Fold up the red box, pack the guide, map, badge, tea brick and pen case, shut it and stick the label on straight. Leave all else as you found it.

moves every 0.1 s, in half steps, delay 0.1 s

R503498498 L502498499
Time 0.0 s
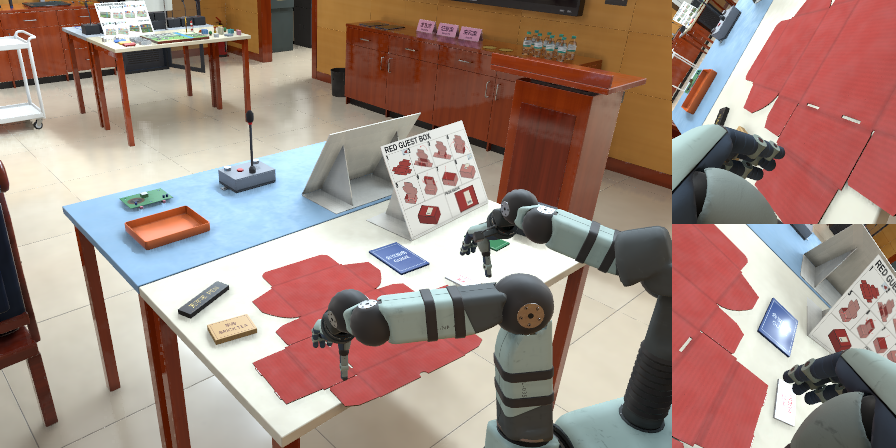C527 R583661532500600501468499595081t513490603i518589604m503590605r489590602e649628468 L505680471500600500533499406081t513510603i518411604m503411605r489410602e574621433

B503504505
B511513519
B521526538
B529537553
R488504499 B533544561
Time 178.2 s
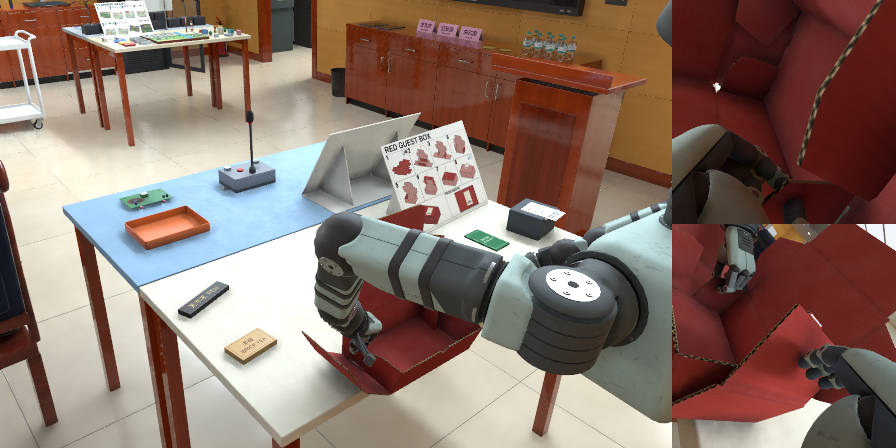C527 R591684532460591505409459511081t513473593i517605594m503606595r489606591e692614515 L520698502480595526430505428000t515471591i516459591m505461551r492464547e508597433

R496500495
R483498486i501500500
R470500474e482516505
R464504467500504500500
R465508466500510500500
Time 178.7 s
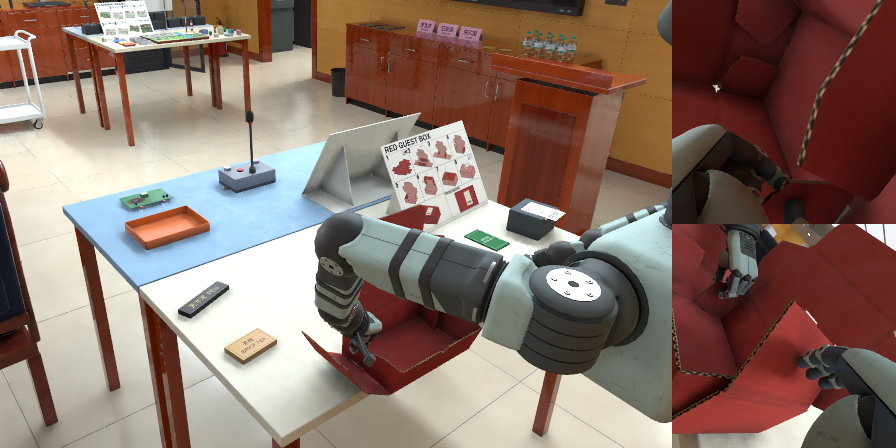C527 R586684528459591505409459511081t513473593i518605594m503606595r489606591e690615515 L520698502480595526430505428000t515471591i516459591m505461551r492464547e508597433

R471510468500518500500
R479510468501526498500
R485510470501532498500
R487508474502536501500
R487506476502536501500i500499501
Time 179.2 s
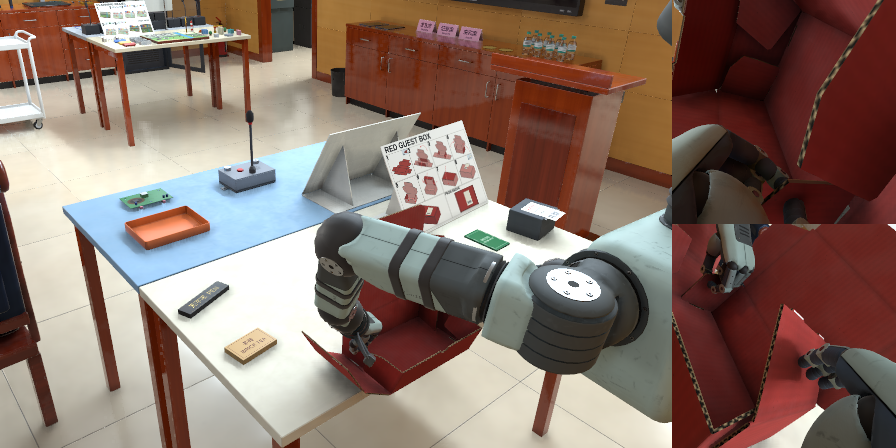C527 R581687521461591513414459530081t513473593i517606593m503606595r489606591e685621516 L520698502480595526430505428000t515471591i516459591m505461551r492464547e508597433

R491502479502536501500
R491502481502536501500i501499501
R493502483502534501500
R495502487501522498500e475538487
hold
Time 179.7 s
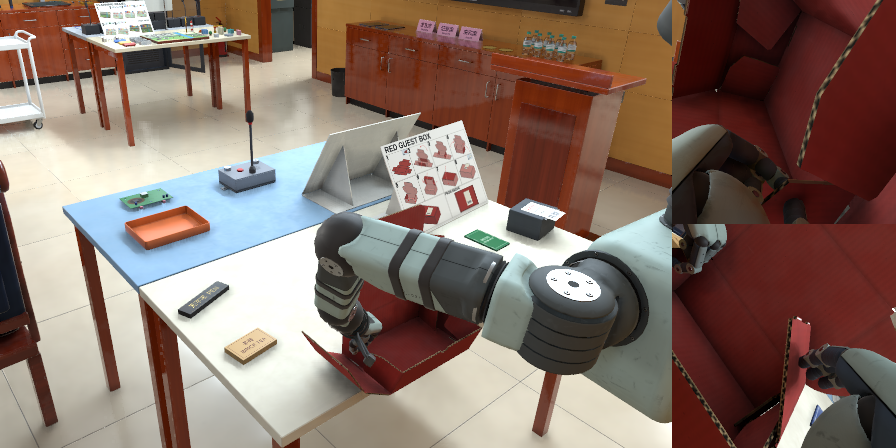C527 R578687517465590524427457553081t513473593i517605594m503606595r489606591e678632513 L519698502480595526430505428000t515471591i516459591m505461551r492464547e508597433

hold
Ri501498501
Rt500502501i501496502m500498501r500499501
R496496499503502500500t500505504i500493505m500494504r500496504
R494494498504506498500t500509506i500490507m500491506r500493506 Lt505483492i504516483
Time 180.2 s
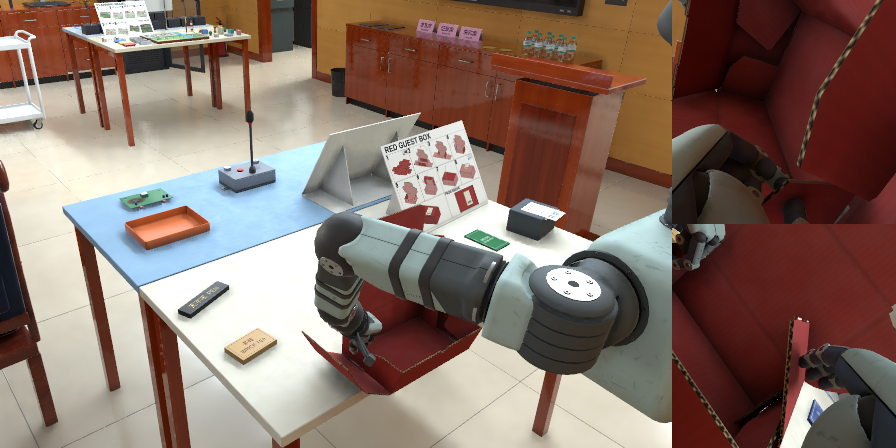C527 R578687517467591526429458556081t513474594i518605594m503605596r489606592e677635512 L519698502480595526430505429000t515471591i516459591m505461551r492464547e508597433

R494494498505506496500t500511507i500488508m500489507r500490507
R496496499507504497500i500487508m500488507r500489507
R496498502507502497500i500486507m500488505r500488505
R496498502507504497500t500504501i500487505m500489502r500488503
R496498502507504497500t500506503i500491504m500496501r500495501
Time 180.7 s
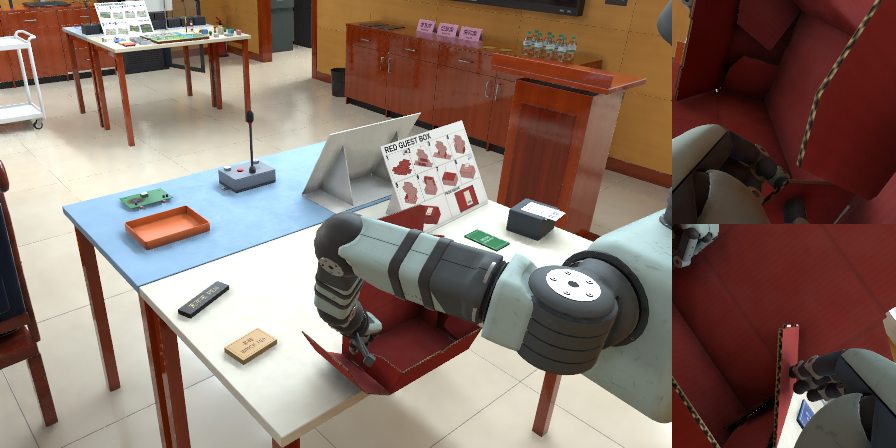C527 R577686517469589532431456557081t512485601i517593602m503589605r489591601e674637512 L519698502480595526430505428000t515471591i517459591m505461551r492464547e508597433

R494498501507504497500t500506502i501494502m500496500r500497501
R494498501507504497500t500502501r500497500
R494498501507504497500t500497498
R494498501507502497500
R494496501507502497500t501498499i500496501
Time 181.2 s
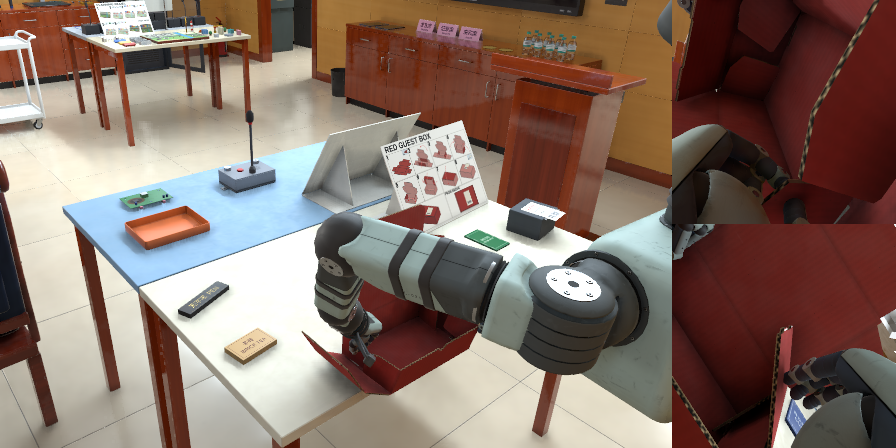C527 R576685518472588538432453557081t512488602i517587605m503583605r489584602e669640511 L519698502480595526430505428000t515471591i517459591m505461551r492464547e508597433

R493498503505502496500t500513504i500491502m500496500
R492500501505500496500t501527505i500485503m500492500
R492500501503498495500t501538503i500479502m500489500r500495500
R493502500503498495500t501531501
R492500501503500495500t501521500i500485498m500492499r500494500
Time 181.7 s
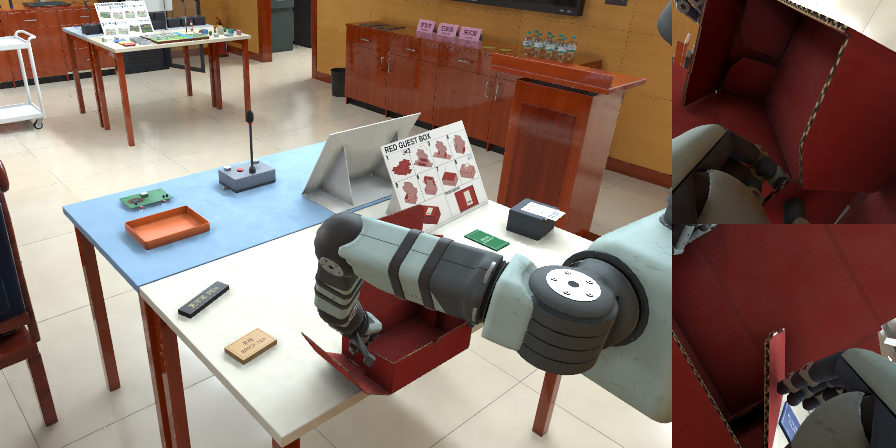C527 R574684519474587542431453555052t512509606i517573608m503574605r489581602e666641511 L519698502480595526430505428000t515471591i517459591m505461551r492464547e508597433

R491500499503500495500t501505499m500493499r500493500
Rt501506497i501487497m500485499r500491500
R497500498501498498500t501508497i501485498m500482500r500489500
Rr500489500
Rt501489501i501512501m500508502r500510501
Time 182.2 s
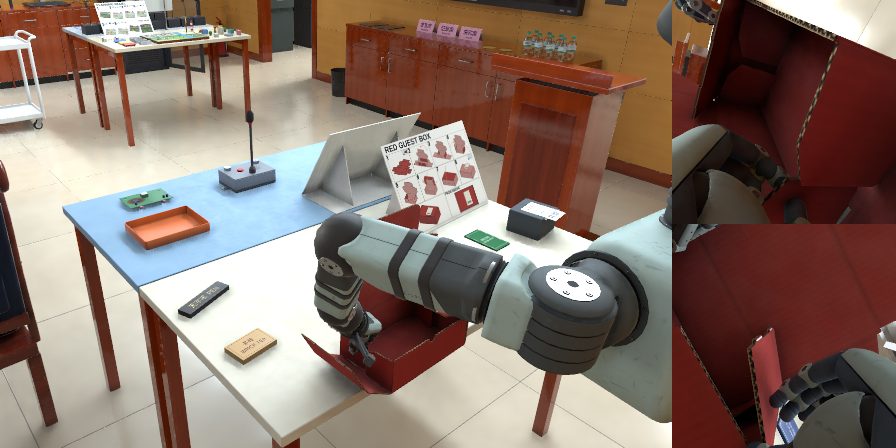C527 R573684520476587544429453553025t512520604i517559605m503556605r490569602e663641511 L519699502480595525430505428000t515471591i517459591m505461551r492464547e508597433

Rt501502499i501495499m500498500r500488500
Rt501501500r500485500
Rt500482500i500518499m500523499r500512499
hold
R501502498498500499500i500521500m500522500r500521500
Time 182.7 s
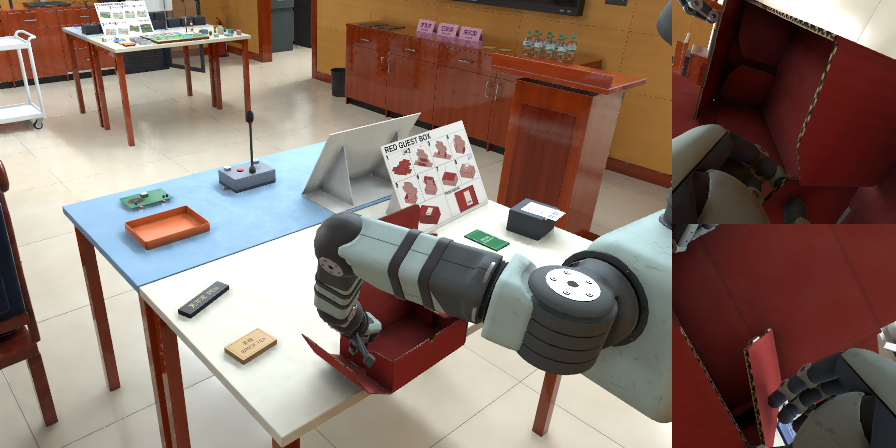C527 R573684520476587544429454553043t513511606i517567607m503566607r489567604e664641511 L519699502480595525430505428000t515471591i517459591m505461551r492464547e508597433

R501500498495496494500t500495499i501506499r500506499
R503496500494490488500t500504499i501495500m500495500r500495499
R501498498495486487500t500508500i501491500m500491500r500491499
R501504496495482487500t500507500i501489500r500492499
R500508493496482488500t500504500i501490500r500495500e528488502
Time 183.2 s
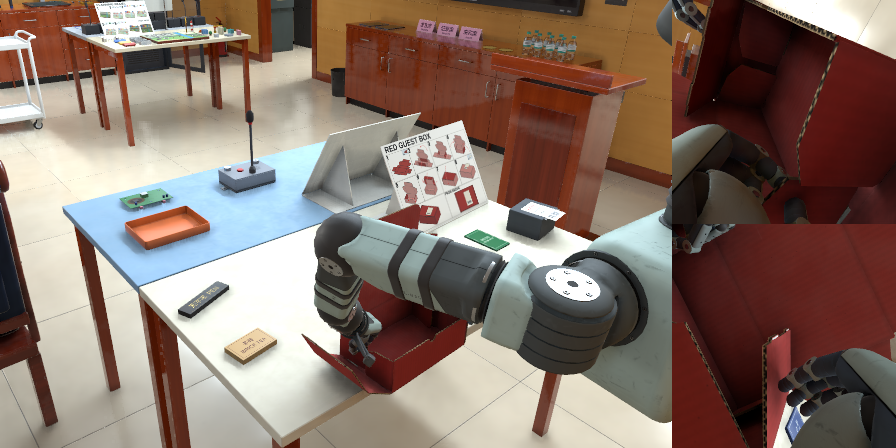C527 R573684520480589540424460551061t513504605i517578605m503576606r489576602e668637513 L519699502480595525430505428000t515471591i517459591m505461551r492464547e508597433

R500508493498482486500i501491499e519492501
R497508493499484484500i501492499
R496506495498486482500
R496508495498488482500
R497508493498488482500i501496501
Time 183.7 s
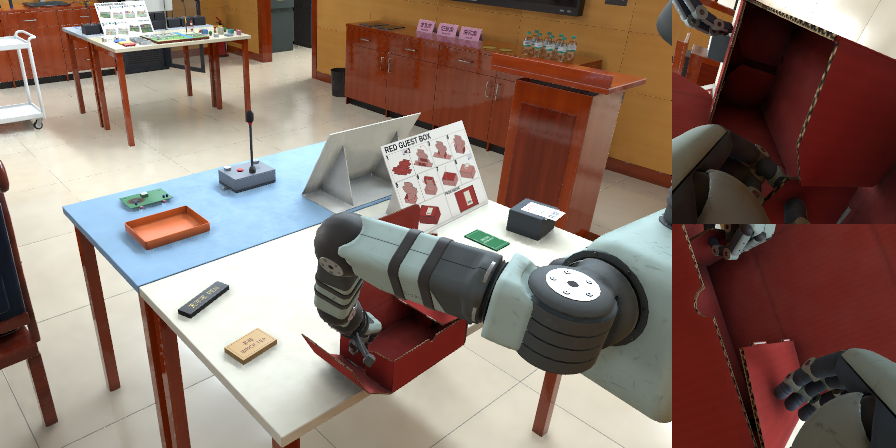C527 R572686519487593535412473539050t513508605i517569604m503571606r489571602e671634515 L519699502480595525430505428000t515471591i517459591m505461551r492464547e508597433

R499508494499492487500i501497501
hold
Ri501499500
hold
hold
R497500500495492489500i501500501
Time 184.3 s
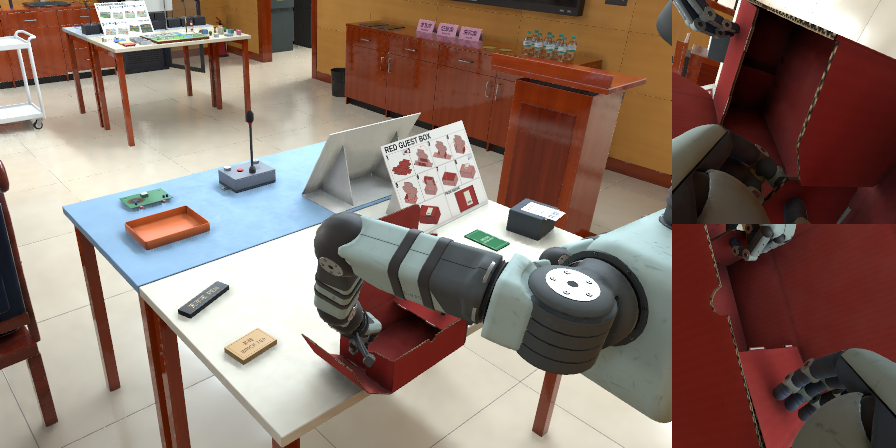C527 R572687519492594534409479536050t513508605i518568605m503571606r489571602e670633515 L519699502480595525430505428000t515471591i517459591m505461551r492464547e508597433

R498496503491488479500e465488512
R498494506488486472500i500501501 Li505516482
R498494506486484468500
R497494508486482468500i500502500
R497496508485478470500
